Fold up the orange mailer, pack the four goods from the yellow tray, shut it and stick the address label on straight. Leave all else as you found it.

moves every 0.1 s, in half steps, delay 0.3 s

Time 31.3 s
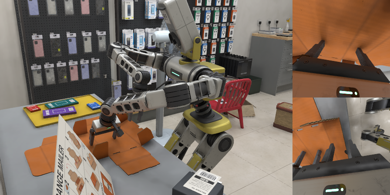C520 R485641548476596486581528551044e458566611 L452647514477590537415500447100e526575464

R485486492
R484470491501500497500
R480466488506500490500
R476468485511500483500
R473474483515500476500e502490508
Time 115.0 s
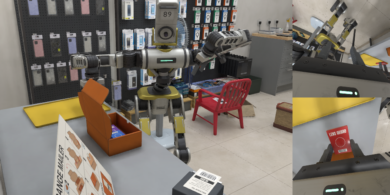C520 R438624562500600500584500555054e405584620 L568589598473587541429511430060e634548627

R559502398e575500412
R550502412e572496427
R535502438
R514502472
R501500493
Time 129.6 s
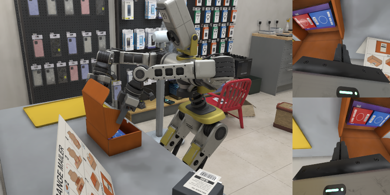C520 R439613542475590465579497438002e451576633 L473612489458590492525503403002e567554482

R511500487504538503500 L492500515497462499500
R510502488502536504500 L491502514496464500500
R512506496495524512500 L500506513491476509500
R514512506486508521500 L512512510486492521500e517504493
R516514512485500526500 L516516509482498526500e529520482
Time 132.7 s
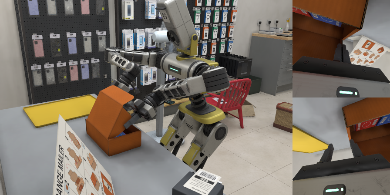C520 R449618563449579467559504419052e450573648 L478622499429550450559503420002e563565479

R498418488530438493500
R503424476530440493500
R508432460528440494500
R515448444528438494500
R520468432529438496500
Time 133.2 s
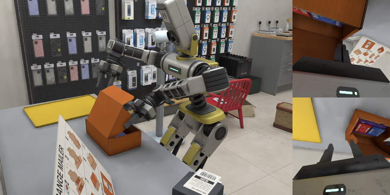C520 R447598562472590467591514460052e452563649 L478622499429550450559503420002e563565479

R525486423529440496500
R525492419528440494500
R527504424528440494500
R532520428528440494500
R527532449520454496500
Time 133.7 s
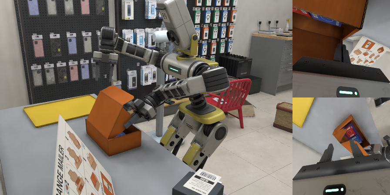C520 R452588545492598483598511519052e460557619 L478622499429550450559503420002e563565479

R515534476511478499500
R501536497
R501538502
R498538501
R494540497
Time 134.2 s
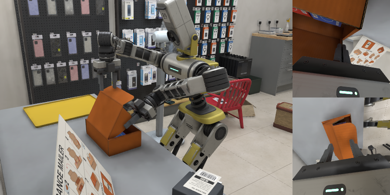C520 R458595533500600501583499555052e470560601 L478622499429550450559503420002e563565479

R487540493
R486540491
R490532494
R494520497
hold
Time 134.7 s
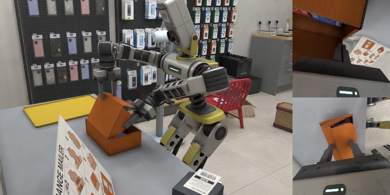C520 R457604532500600500583499555052e468565601 L478622499429550450559503420002e563565479

hold
hold
L499502498503500501540
L499502498503500501540
L500502500502500499540
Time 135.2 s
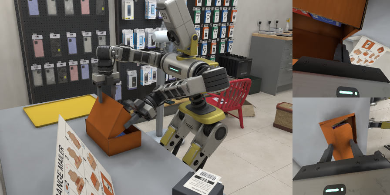C520 R457607531500600500583499555052e467566601 L478622499429550450559503420002e563565479

L498500501500500500518
L498500501500500500500
hold
L516504509508500489500
L545508528519500472500
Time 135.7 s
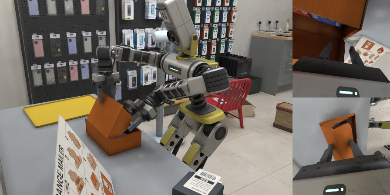C520 R457607531500600500583499555052e467566601 L478622499429550450559504420056e563566479

L568504509525500462500
L578494456525500462500e616516488
R504508503496500509500 L571480417510512468500e637538493
R511518508488500520500 L552472406487534471500e619542502
R517526511482500526500 L539468409471550472500
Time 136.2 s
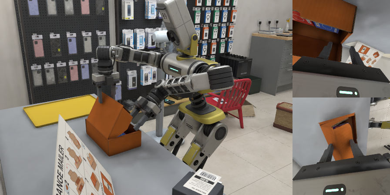C520 R457607531501600500583499555052e467566601 L489623500442569458560502420056e577565477

R518530513481500528500 L539472409467554472500
R518532513483500527500 L549478410465556473500
R516532512483500527500 L561486415465556473500
R515534510483500527500 L571494421465556473500
R512534510480500527500 L577500427465556473500
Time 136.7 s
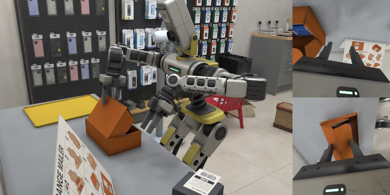C520 R460612534480597488581523554052e460565613 L502615475448578465526475407056e603577480

R511536508482500526500 L580500432465556473500
R508536507483500527500 L583502435465556473500
R508532507e500498500 L586504440465556473500
R507522505503500494500e501502497 L590506447465556473500
R507514505514500479500 L593508453467538481500
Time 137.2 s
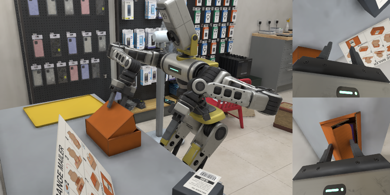C520 R464620536457586471571552547053e457566617 L522614456449579467470447421056e619593488

R507512505519500472500 L594516454469506496500
R507512505520500469500 L588530457468478513500e549572583
R507514505521500468500 L581550461469458523500e545582601
R507516505523500467500 L558546473476460522500e529566584
R506516503521500468500 L527524490488480511500
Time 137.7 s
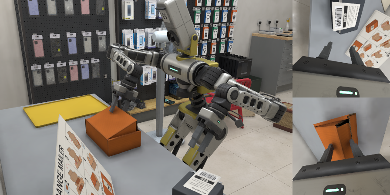C520 R466625538468592479577538551052e457568617 L550618441449573453447431451056e632607504

R504516503520500469500
R503516501519500472500
R503514501516500475500
R503514501514500479500
R500510500509500486500
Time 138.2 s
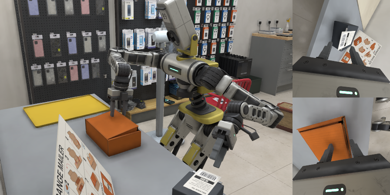C520 R468628539493600495583508555052e459573612 L557624437452561437463421451056e635616515

R500506500
R495482503495500496500
R484448509485500492500
R462432514475500491500
R438446520472500490500
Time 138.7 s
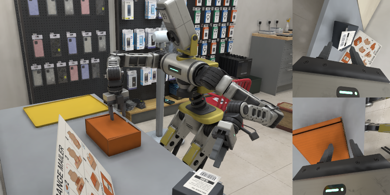C520 R468630539506600503583493555052e459576610 L557624437452562437463421451056e635616515

R419464523474502489500
R412474527474502489500
R432482521480500493500
R466492509489500497500
hold
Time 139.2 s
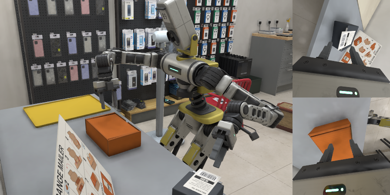C520 R451616545515596478584499555052e452575627 L557624437452562437463421451056e635616515

hold
hold
hold
hold
R503500501
hold
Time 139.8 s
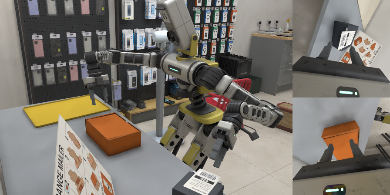C520 R446615546517595474584500555052e452576630 L557624437452562437463421451056e635616515

hold
hold
L484512479
L470524457
L467520456e479488461
L476506468e481492469
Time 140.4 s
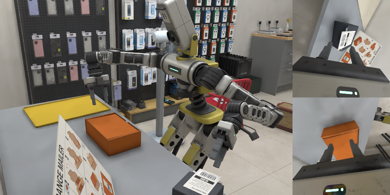C520 R447615546517595474584500555052e451576630 L555626434452562437463421451056e635615513

L487498484
L497500495
L500500500500498500500
L500500500
hold
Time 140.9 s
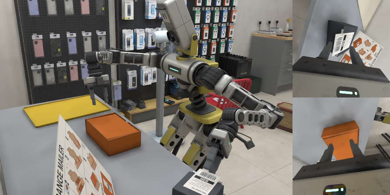C520 R447615546517595474584500555052e451576630 L551627429453562437463421451056e631613506

L500500500500500500460
L500500500500500500460
L500500500500500500460
L496498493498500501482
hold
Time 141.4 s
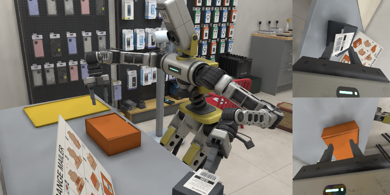C520 R447615546517595474584501555052e451576630 L551628430453562437463422450018e631613507

R500500500
L502500504
L504458512
L501412522e495482482
L470406541e482476467
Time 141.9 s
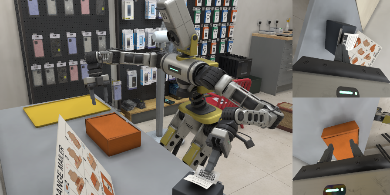C520 R446615546517595474584500555052e451576630 L550626428453561436464421451000e631613506

L434434556500502500500e477466458
L410464564500504500500e471454450
L400484567500506500500e464446446
L395496567500510500500e457438446
L394498568500510500500e445430443
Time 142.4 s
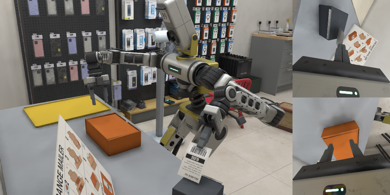C520 R447615546517595474584500555052e451576630 L539608440452561437463421451000e627605497

L396496569500510500500e438418444
L398496568500512500500
L396498569501512502500
L397498571501512502500
L404498579500512500500
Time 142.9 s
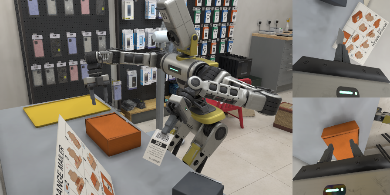C520 R447615546517595474584500555052e452576630 L511607458447561442458421455000e611584483

L410498587500510500500
L419498595501510502500e391438499
L428500602501512502500e394444509
L437500606500512500500e394454518
L440500609502512499500e393462525
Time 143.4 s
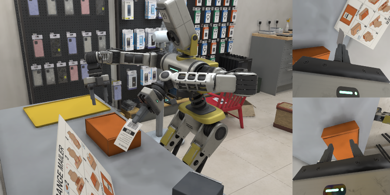C520 R446615546517595474584500555052e452576630 L486607481441561447454421459000e582565477

L440500609500512500500e394468534
L442500608500510500500e396472542
L448502598500510500500e408480545
L456500583500510500500
L475500547
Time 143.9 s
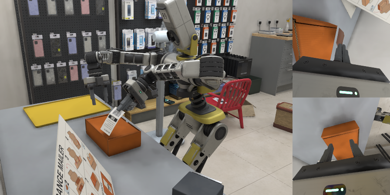C520 R447616546517595474584500555052e452576630 L469607510437562453450421464000e553554486

L491500516501504502500
hold
hold
R500500500500500500460 L510518506
R500500500500500500460 L520536512
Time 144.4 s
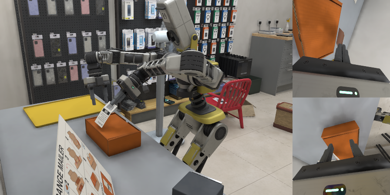C520 R447615546517595474584500555052e451576630 L463607521434561457449421466000e543553491

R500500500500500500460 L524544515
R501502493500500500487 L522544515
R510508456 L521546514
R523516415 L517546511e482516505
R527520395 L513544507
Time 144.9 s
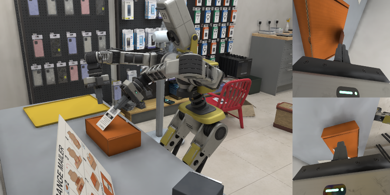C520 R447615545517595474584500555000e452576629 L468615524434561457449421466000e540557491

R526522395 L507538505
R521534412 L504522503
R518548431
R509552461
R502546487
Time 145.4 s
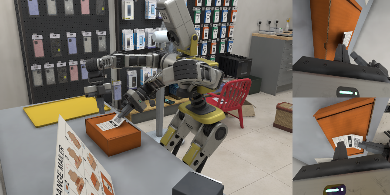C520 R453622521517595475583500555000e463578604 L471626526434561457449421466000e536561491

R497526499
R498510501
hold
hold
L500500500502500499513
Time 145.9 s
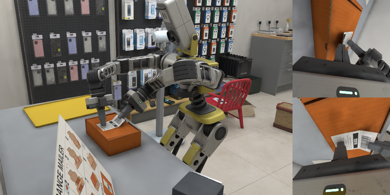C520 R454630516517595474584501555000e466582599 L471625526434561457449421466000e536561491

hold
hold
L500500500500500500500
hold
hold
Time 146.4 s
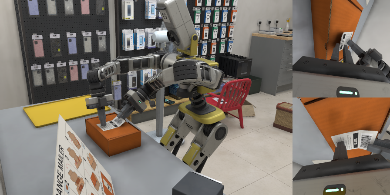C520 R454630516517595474583501555000e466582599 L471626526434562457449421466013e537561491

L505498502
L514498509
L524496515
L528494519
R497502499 L536480503503500494500
R497490499 L543458475510500481500
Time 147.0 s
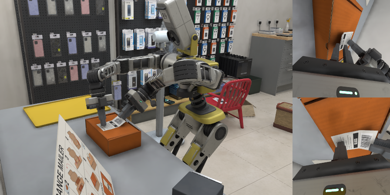C520 R454630516517595474584501555000e466582599 L473625527434561457449421466013e537561492

R514484509 L542448448515500476500
R544486527 L538454436516500475500
R550502534 L534462427518500474500
R530518522 L533468421518500474500e602504475
R510524506 L536474415517500473500e588512482
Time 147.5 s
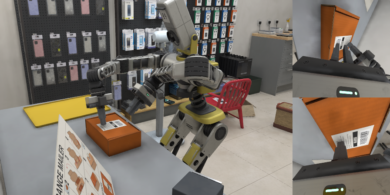C520 R456628517516595474584501555000e463581603 L483616522442572462439431461013e556556484

R501516502 L537482412517500473500e572522486
R498504501 L537488412517500473500
R498492501 L538492409517500473500
R511484508 L536490410515500476500
R541486526 L537490412510500481500
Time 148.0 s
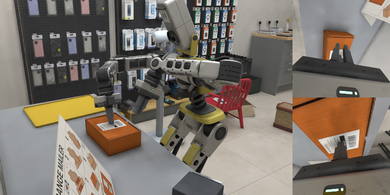C520 R462630521516595473584501555000e460582607 L493609500462589476425455451013e578561479

R553500535 L533492426505500488500
R533518523 L519496460502500495500
R510526506 L505500488
hold
R496494502
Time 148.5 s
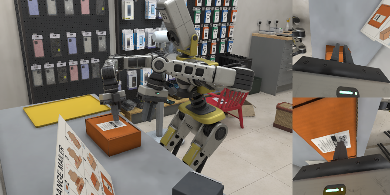C520 R470628526516595474584501555000e457581613 L502606478478597486419474447013e585565478

R496460505
R496436505
R499456503
R498486501
hold
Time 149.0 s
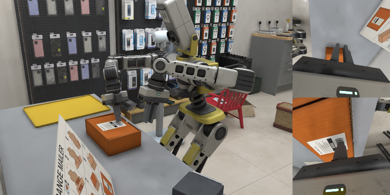C520 R470625527517595474584501555000e457578613 L502607478478597486419474447013e585565478

hold
hold
R476472536500500500540 L500500500500500500537
R453442573500500500540
R441432593500500500535
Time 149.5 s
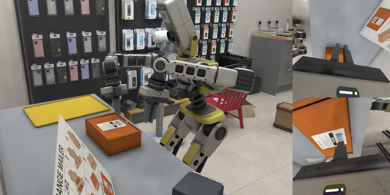C520 R469621527517595474584500555000e457578613 L502606478478597486419474447013e585565478

R441440593
R439444594
R444450591
R465468557
R488488520
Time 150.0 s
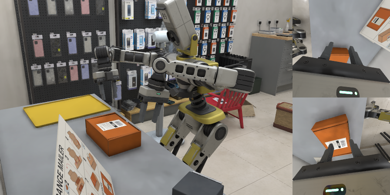C520 R455606550516595474584501555050e451572634 L502607478478597486419474447050e585565478

hold
hold
hold
hold
hold
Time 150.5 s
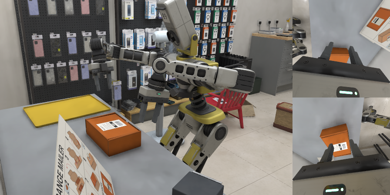C520 R450602557517595474584500555050e451571640 L502606478478597486419474447050e585565478

hold
hold
hold
hold
hold
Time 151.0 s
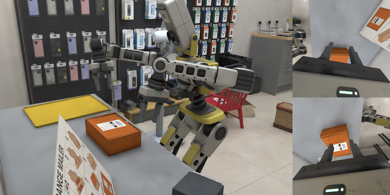C520 R450602557517595474584500555050e451571640 L502606478478597486419474447050e585565478

hold
hold
hold
hold
hold
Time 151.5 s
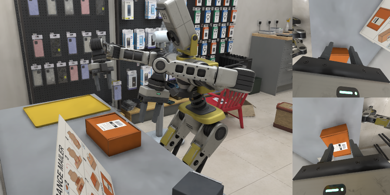C520 R450602557517595474584500555050e451571640 L502606478478597486419474447050e585565478

done
